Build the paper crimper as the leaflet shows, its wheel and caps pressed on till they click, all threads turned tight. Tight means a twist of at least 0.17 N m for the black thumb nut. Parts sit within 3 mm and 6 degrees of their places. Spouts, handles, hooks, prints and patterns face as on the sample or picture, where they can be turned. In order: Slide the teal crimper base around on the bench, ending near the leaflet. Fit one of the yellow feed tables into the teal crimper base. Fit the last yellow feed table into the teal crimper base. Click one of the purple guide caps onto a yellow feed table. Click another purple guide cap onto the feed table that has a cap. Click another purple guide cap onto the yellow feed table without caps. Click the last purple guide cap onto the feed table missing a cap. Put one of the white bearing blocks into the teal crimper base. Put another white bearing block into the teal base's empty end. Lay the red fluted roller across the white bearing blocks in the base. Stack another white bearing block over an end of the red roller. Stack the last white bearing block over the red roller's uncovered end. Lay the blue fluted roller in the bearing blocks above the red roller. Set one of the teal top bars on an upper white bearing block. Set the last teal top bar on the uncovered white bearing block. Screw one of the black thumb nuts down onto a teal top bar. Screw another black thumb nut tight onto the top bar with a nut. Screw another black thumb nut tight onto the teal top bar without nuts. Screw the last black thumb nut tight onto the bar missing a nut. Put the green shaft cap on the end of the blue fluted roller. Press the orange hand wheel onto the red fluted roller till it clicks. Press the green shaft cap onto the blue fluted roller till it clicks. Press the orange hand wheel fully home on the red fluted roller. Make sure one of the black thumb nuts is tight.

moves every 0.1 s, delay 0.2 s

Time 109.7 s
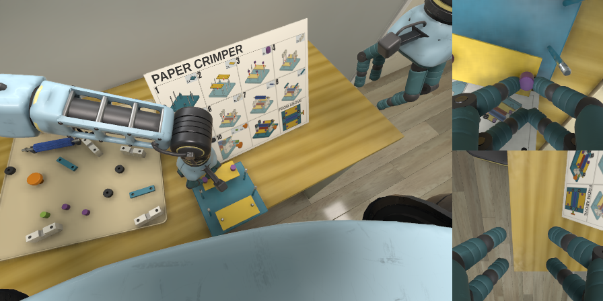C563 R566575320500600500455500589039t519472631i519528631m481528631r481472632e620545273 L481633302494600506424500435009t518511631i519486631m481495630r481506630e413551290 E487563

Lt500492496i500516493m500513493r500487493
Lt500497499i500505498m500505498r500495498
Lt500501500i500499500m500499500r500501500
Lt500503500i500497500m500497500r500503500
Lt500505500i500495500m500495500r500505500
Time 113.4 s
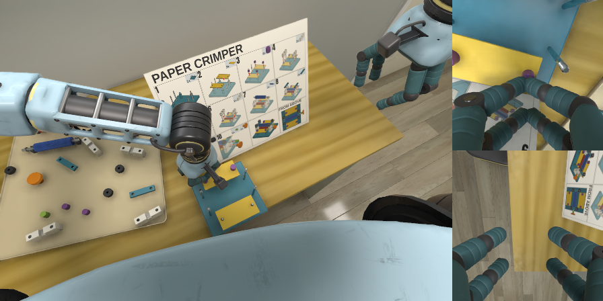C563 R566575321500600500455500589039t519472631i519528631m481528631r481472632e620545273 L481631302496600505424500435000t518503628i519493630m481495631r481505630e412550290 E487563

L464480491501481500500t500514502i500486501m500485501r500514501e470484484
L446489488500470500500
L432500485500462500500
L426507484500458500500m500497500
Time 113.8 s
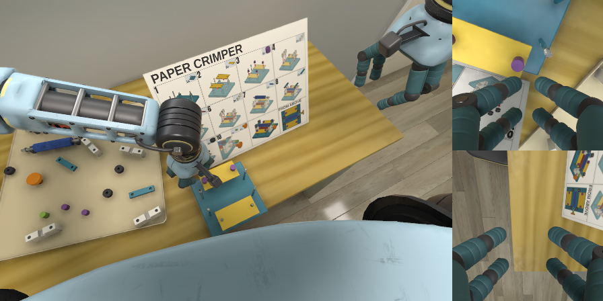C563 R566574320500600500455500589039t519472631i519528631m481528631r481472632e620545273 L475626300494600506432501426016t518517631i519484631m481484631r481516631e408546287 E487563

L423511483500457501500
L423512483499456501500
L423513482499456501500
L424513480499456501500
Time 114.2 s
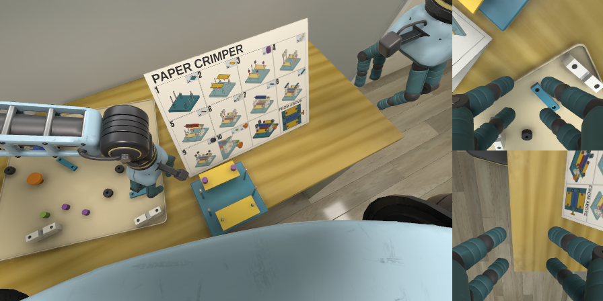C563 R566574320500600500455500589039t519472631i519528631m481528631r481472632e620545273 L453628296493600503469501405025t518521631i519479631m481479631r481521631e391546275 E487563

L424514477499456501500
L425514474500456501500
L427513469500456501500
L430513465500457501500
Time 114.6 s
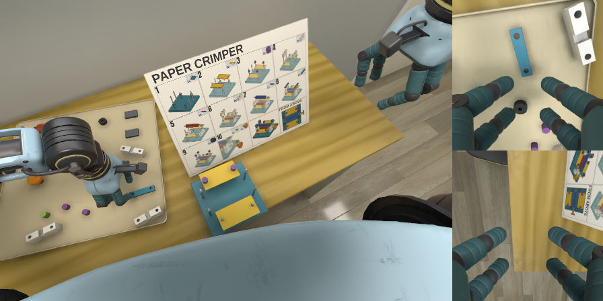C563 R566574320500600500455500589039t519472631i519528631m481528631r481472632e621545273 L430631290493600499516500401025t518521631i519479631m481479631r481521631e377548254 E487563

L437512465499461501500
L447510469499467501500
L464507478499477501500
L480504487
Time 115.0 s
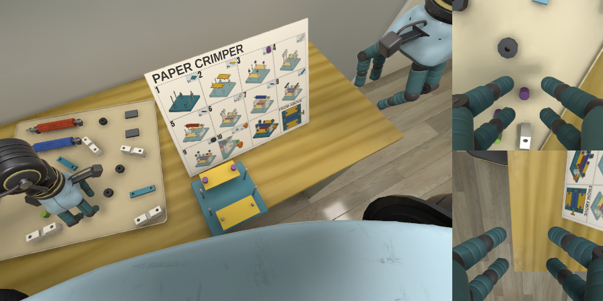C563 R566574320500600500455500589039t519472631i519528631m481528631r481472632e621545273 L412635282494600496553500415025t518521631i519479631m481479631r481521631e371551229 E487563

hold
hold
hold
hold
